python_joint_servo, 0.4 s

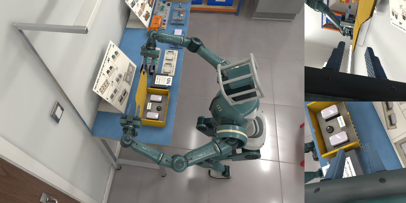R joints 104 35 -73 55 -62 94 -50, 584 -184 223, 10 62 -78, 99 -16 0, 40. L joints 86 36 -60 53 -24 77 110, 595 142 265, 1 -100 1, 100 1 0, 40. Torso joints 202. Base. Camera 268 813 1480, 16 -50 -85, -98 -18 -8
right.servo_j([1.816, 0.604, -1.265, 0.958, -1.080, 1.648, -0.875])
right.gripper.move(0.040)
left.servo_j([1.501, 0.627, -1.050, 0.933, -0.423, 1.340, 1.925])
left.gripper.move(0.040)
torso.move(0.202)
base.move(0.000, 0.000, 0.000)

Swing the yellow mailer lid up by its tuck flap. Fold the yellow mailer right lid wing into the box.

right.servo_j([1.810, 0.599, -1.268, 0.959, -1.087, 1.634, -0.876])
left.servo_j([1.503, 0.618, -1.052, 0.931, -0.427, 1.331, 1.924])
